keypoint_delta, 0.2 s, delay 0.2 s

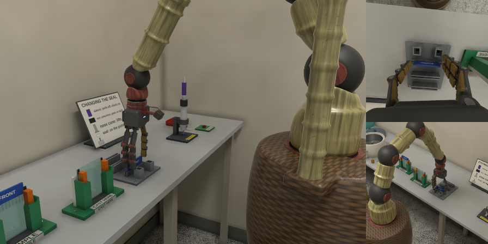R -152 407 967, -3 100 2, -33 1 -94, 92. Camera 1266, 0 28 96, 100 -1 0

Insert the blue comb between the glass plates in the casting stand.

R499500500496500485507500517
